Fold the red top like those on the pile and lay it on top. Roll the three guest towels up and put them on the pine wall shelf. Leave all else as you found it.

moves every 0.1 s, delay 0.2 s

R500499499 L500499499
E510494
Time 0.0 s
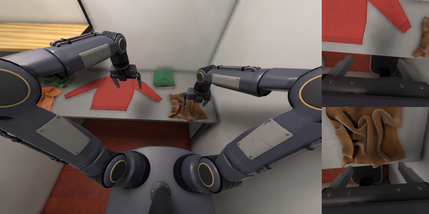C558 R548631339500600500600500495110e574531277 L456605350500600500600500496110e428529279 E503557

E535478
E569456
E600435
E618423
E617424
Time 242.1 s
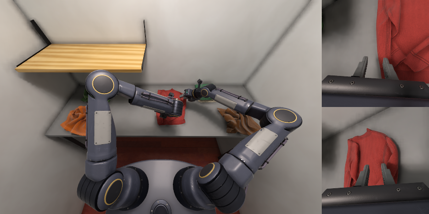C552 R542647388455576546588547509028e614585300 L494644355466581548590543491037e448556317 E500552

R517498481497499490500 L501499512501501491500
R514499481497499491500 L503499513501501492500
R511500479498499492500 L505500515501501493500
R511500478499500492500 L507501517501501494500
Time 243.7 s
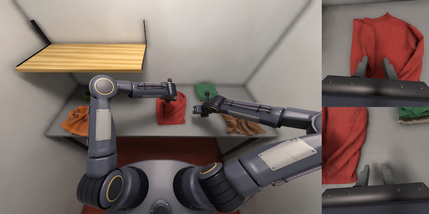C552 R560648353490590542599506509028e610556276 L513646385502586552599506487037e444568325 E500552

R500501493 L516501512501501496500
R498501496 L515501510502501498500
R496501497 L515501510e513512505
R494501497 L516501510502501500500e514513505
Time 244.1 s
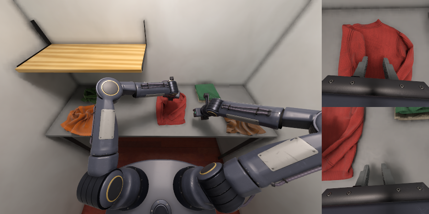C552 R560649350496591542600500509028e608554277 L519647391508585553599500485037e448573327 E500552

R492501497501500499500 L516502510502501500500
R491502497 L516502509
R489502498501500500500 L517502509502500499500
R488503498 L518502509502500499500
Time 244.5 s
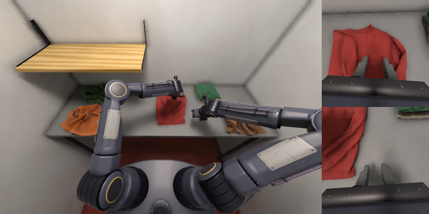C552 R558649349497590543600499509028e607554278 L526648395508584554599500484037e454577329 E500552

R486503498 L518502508502501499500
R485503498501500500500 L517502507502501500500
R483503498 L518503507502501500500
R482503498 L519502506
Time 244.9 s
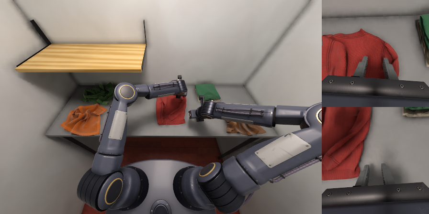C552 R552651349496590544600500509028e606555282 L534649399509582556599500484037e462581330 E500552

R481503498 L519502506502501499500
R480503498501500500500 L520502505
R479504499e496511521 L520503504502501499500
R479504499 L519503502
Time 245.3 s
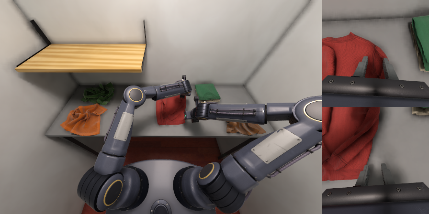C552 R545653348496589544600500509028e604558289 L542651402510581558598500482037e470585329 E500552

R486502500 L512501501502500500500
L504499500501500500500
hold
hold
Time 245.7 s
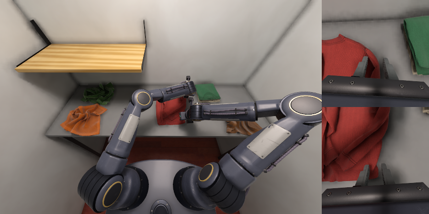C552 R540654349496589545600500509028e602560295 L548652403511580559598500482037e476588328 E500552

hold
hold
R499506499 L500507497
R498513499 L501515495e502509502
R498515499 L501519495e501511502
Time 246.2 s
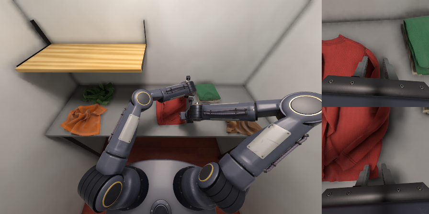C552 R540656349496589545600500509028e603561295 L548653403511580559598500482037e476588328 E500552

R498512499 L500515496e501509502
R499509499 L499511497e500506501
R500507499 L499508499e501506501
R500504499 L499507500
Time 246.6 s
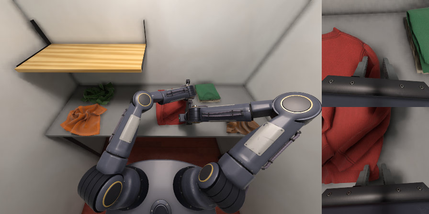C552 R539660348496589545600500509028e603565299 L548659401511580559598500482037e476591329 E500552

R500503499500500500495 L499505499500500500495
R499503499 L497503499
R498503499500500500492 L495502499500500500489
L495502499
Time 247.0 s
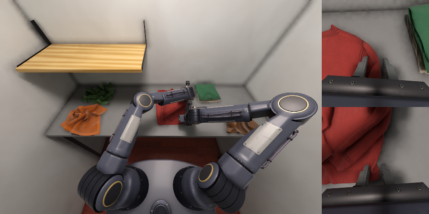C552 R539661349496589545600500509028e603566300 L548661402511580559598500482027e476593330 E500552

R498502499499500499489 L496502498499500500493
L495502499
R499502499500501499496 L496502499499500500494
L495502499
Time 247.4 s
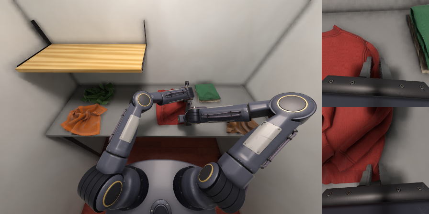C552 R539661349496589545600500509013e603566301 L546661402511580559598500482013e475592330 E500552

R499502499500500500494 L496502499500500500494
R498502499499500500494 L495502499500499500494
R498502499 L496502498
L496502498499500500500
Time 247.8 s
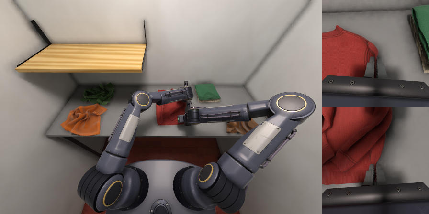C552 R538661349496589545600500509004e603567301 L545661402511580560598500482005e474591330 E500552

R498502499
L498502499
hold
hold
R498500499500500498500 L498498499500500498500
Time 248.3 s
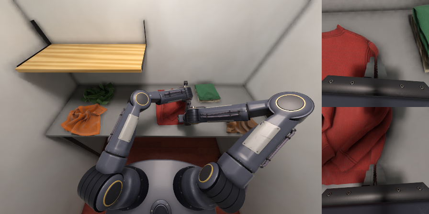C552 R538661349496589545600500508004e602567301 L545661402511580559598500482005e473591330 E500552

R498497499500500496500 L498494499500500496500
R497495499500499494500 L497490499500500494500
R497493499500499493500 L497488499500500493500
R497493499500500493495 L496488499500500493500
R496494499500501493500 L494489499499500493500
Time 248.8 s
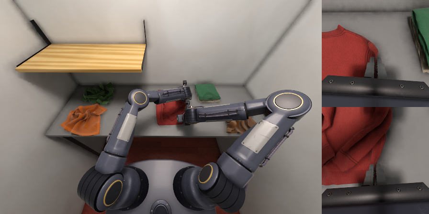C552 R537660348502589545599493509004e599565303 L544658401517579559598493482005e468588331 E500552

R495494499500500492500 L493488499500500492500
R494494499500500492500 L491489499500500492500
R494494500500500492500 L489489499500500492500
R494494499500500491500 L488490499500500491500e474497502
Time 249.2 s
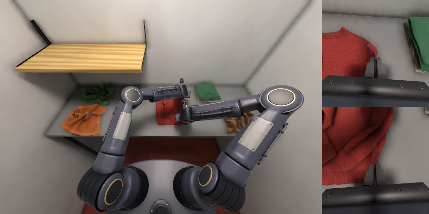C552 R536658348511589545598483509003e593563307 L542654401524577559597484482005e461585331 E500552

R493495499500500490500 L486491499500500490500e472498502
R492495499500500490500 L484492499500500490500e472498501
R492496500500500490500 L483493499500500491500e472498500
R492497499500500490500 L483495499500500491500
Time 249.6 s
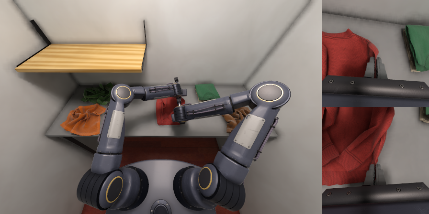C552 R534656348522587545595471509003e585563312 L537651401533574559594471482005e450583331 E500552

R492498499500500490500 L483497500500500490500
R492499499500500490500 L482499500500500490500
R493499499500500491500 L483501499500501490500
R494500499500500491500 L484502499500501491500
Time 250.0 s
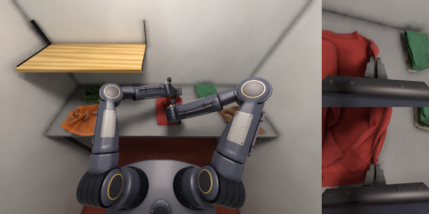C552 R530655349535582545590457509003e575564318 L529649402544568559589458483005e439583331 E500552

R495501499500500491500 L484503499500500491500
R495502499501500490500e479510512 L486505499500500491500
R496502499501500491500 L488506499500500491500
R497503499500500491500 L490507499500500491500
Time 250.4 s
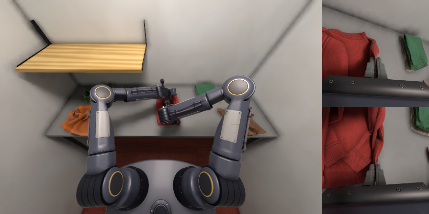C552 R528655348545577545583446509003e566566322 L523651402553562559583447482005e430586330 E500552

R498503499500500492500 L491506499500500492500
R498503499500500493500 L493507499500500493500
R499503499500500493500 L495507499500500493500
R499503499500500493500 L496507499500500493500
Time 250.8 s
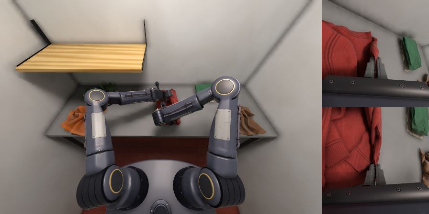C552 R527656348553572545577437509003e559569325 L520653402559556559577438482005e422593330 E500552

R500503499500500494500 L497506499500500494500
R500502500500500495500 L499505499500500495500
hold
R500500499 L500501499
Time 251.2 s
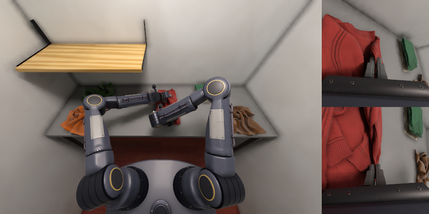C552 R527658348559567545572431509003e554571327 L519656402563551558571432482005e417601329 E500552

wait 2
R500500499
hold
R501500499
L501499499
hold
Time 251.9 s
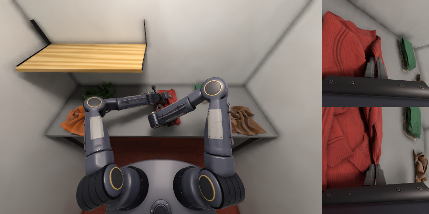C552 R527658348560566545570430509003e553572327 L518657402564550558570431482005e417602329 E500552

R501500500
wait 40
R499499499
R498499499 L502499499
R497499499
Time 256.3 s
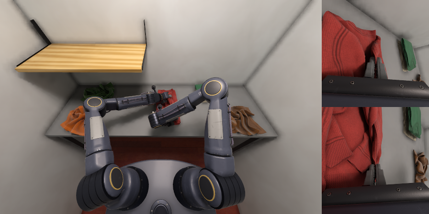C552 R527658349560566545570430509003e553572327 L519657402564550558570431482005e417602329 E500552

R497499499500500500525 L502499499500500500524
hold
hold
hold
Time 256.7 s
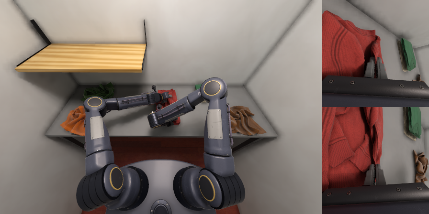C552 R526658349560566545570430509011e552572327 L519657402564550558570431483005e418602329 E500552

L501500499
R500503499
hold
hold
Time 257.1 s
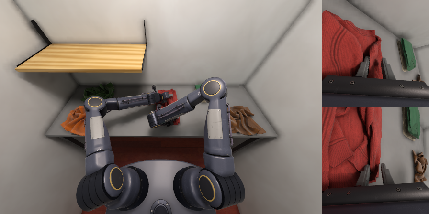C552 R526657349561566545570429509026e552571327 L519657402564550558570431483028e418603330 E500552

L500499499
R498503499 L499499499
R495502499 L497498499
R493501499 L496498499
R493500499 L496496499
R494496499 L496492499
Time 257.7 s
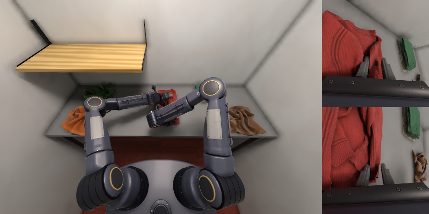C552 R524657349561566545570429509027e551572327 L518656402564550558570431483028e417602329 E500552

R494492499 L496488499
R494487499 L497482499e500480497
R495484499500500500503 L497480498501500500503e503475497
R501487501501499503500e508487493 L497486499501503502500e510465496
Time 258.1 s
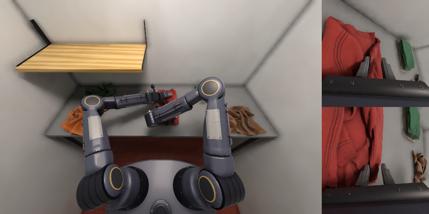C552 R522655349560566545570429509028e550570326 L517652402564550558570430483029e416597328 E500552

R508491504501498506500 L497495499501505505500e522454496
R513494505501497507505 L496497501501506506505e539441492
R513494506501496508500 L493495502502506507500e553437489
R514493507501496509500 L490492504503506508500e556445486
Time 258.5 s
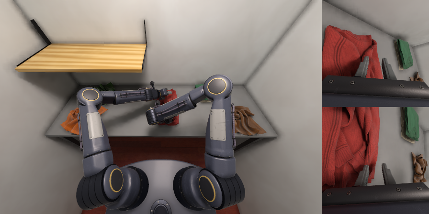C552 R525650350554570547575435511033e556565323 L515649402565553555572435476034e424579326 E500552

R515493509501496510503 L489492505503506508503e547463487
R516493511501496511500 L488495504503508510500
R515493512501495512503 L487498504503509511500
R514492513501495513500 L488497504503509511500
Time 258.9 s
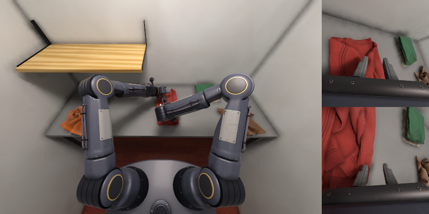C552 R530648354542575551582445514036e569560317 L511646404564557551576444468037e442562321 E500552

R512493513502495513500 L489498504502509511505
R510494514502495513500 L490498505503509511500
R507496515501494513505 L490500505503510511503
R503497516501494513500 L491500505503509510500
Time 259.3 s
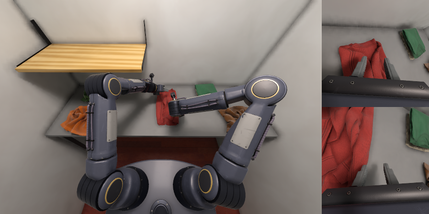C552 R535645361522581555590462520044e584557308 L506645406561566545579459454045e450560320 E500552

R501498516501494512500 L492500506503509510500
R499498517501493510500 L493500507504509507500
R498499518501491508500 L494500506504509504500
R496500519501489506500 L493501507504509502500
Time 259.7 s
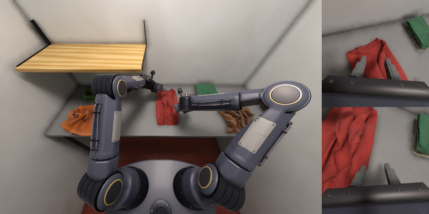C552 R535645368503582557593476529044e592557302 L503645409558571540576471442044e454561320 E500552

R496500520501489506500e514514501 L495500507504510502500
R497499522501489506500 L494501507504510502500
R497500523501489507500 L495501506504509502500
R497499524501489507500 L495501507504509502500
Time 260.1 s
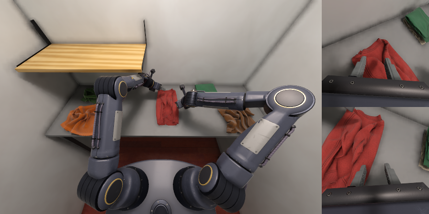C552 R534645377488581557589484543044e597562301 L501646412561571536568476430044e453565323 E500552

R496500524500489506500 L496502507504509502500
R497499525501489506500 L495503508504509502500
R497500524501489507500 L495504508504509501500
R497500523501489507500 L496504508504509501500
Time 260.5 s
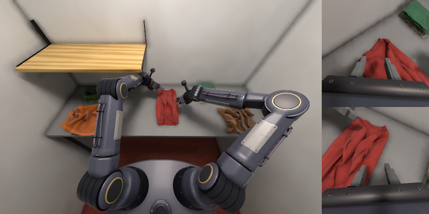C552 R533645386473580554583491555044e602569304 L499647415563571532560482422044e451571326 E500552

R497500523501489506500 L496505507504509502500
R497499522501489506500e509541512 L496506508504509502500
R497500521501489506500e506541512 L497506508504509502500
R497501519500491504500e500535513 L498507508504509502500
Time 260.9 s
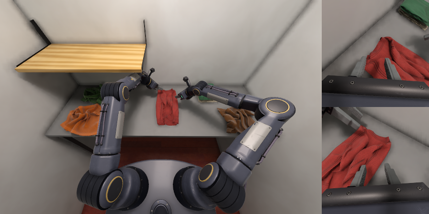C552 R532645396458576549575498567044e606584308 L498649419565571528550487414044e451579330 E500552

R497501519500492502500 L498506508504508502500
R496501519500493502500 L499503504503505501500
R495503519500493502500
R494503518500493502500
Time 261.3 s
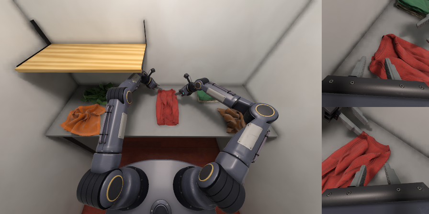C552 R531646404449574544566502575044e605596313 L497652422566571524540493409044e451588333 E500552

R494504518500493502500 L499499499
R493504518500494502500
R492505517500494502500
R492505517500494501500
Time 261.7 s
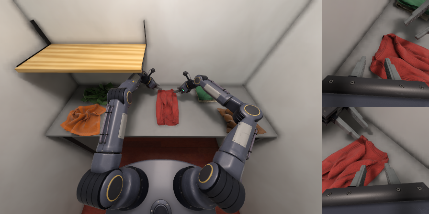C552 R529648412442572538558504581044e598604319 L497652422566571524540493409044e451588333 E500552

R492506517500493501500
R491506516499493502500
R492506514499494502500
R495503508
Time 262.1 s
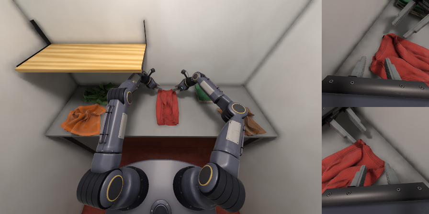C552 R525652420436571530548507587044e588609326 L497652422566571524540493409044e451588333 E500552

hold
L500499498
hold
hold
